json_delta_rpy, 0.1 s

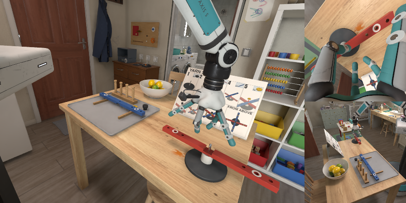R 679 49 891, -1 2 -100, 78 62 0, 45, tips 0 -31 146, 113 -36 130, 18 25 146, -19 24 146, -112 -36 130. Base. Camera 394 -360 1175, 21 89 -40, 98 -19 8

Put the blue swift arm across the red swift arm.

{"arm": {"position": {"x": -12.0, "y": 20.1, "z": 1.2}, "rotation": {"roll": -0.1, "pitch": -0.1, "yaw": 0.0}}}
